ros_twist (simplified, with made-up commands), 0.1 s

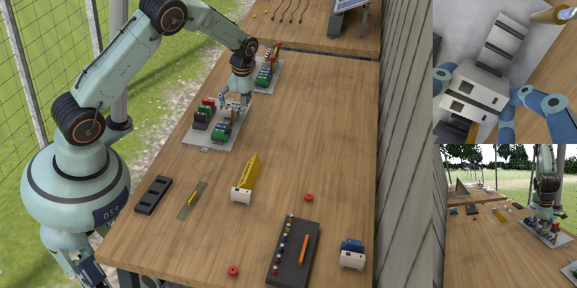R 167 520 39, -3 1 -100, 95 30 -2, 34, tips 0 -61 145, 4 5 143, -5 5 144. Base. Camera 895 -664 935, -46 65 -60, 82 57 0

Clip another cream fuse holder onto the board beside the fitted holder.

twist: {linear: {x: -0.002, y: -0.001, z: 0.023}, angular: {x: 0.00, y: 0.00, z: 0.00}}
gripper: {position: 0.034}
thumb: {thumb_x: 0.000, thumb_y: 0.000, thumb_z: 0.000}
index: {index_x: 0.000, index_y: 0.000, index_z: 0.000}
middle: {middle_x: 0.000, middle_y: 0.000, middle_z: 0.000}
cmd_vel: {linear: {x: 0.000, y: 0.000}, angular: {z: 0.00}}
